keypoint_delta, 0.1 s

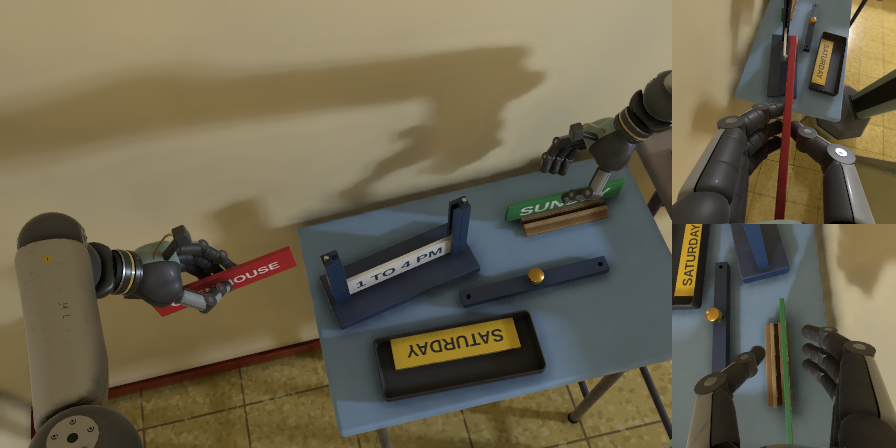R 282 1077 625, -56 82 -12, -21 0 98, 42, tips 0 -31 145, 23 29 147, 0 29 147, -23 29 147. L -279 919 397, 60 76 23, 36 -1 -93, 2, tips 0 13 145, 23 -7 146, 0 -7 146, -23 -7 146. Camera 1187, -10 88 46, 99 11 0

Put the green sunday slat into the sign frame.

R499501501500501504502501495t500502500i500498500m500498500r500498500 L500500500498500505501500496t500479490i500514494m500514493r500513493
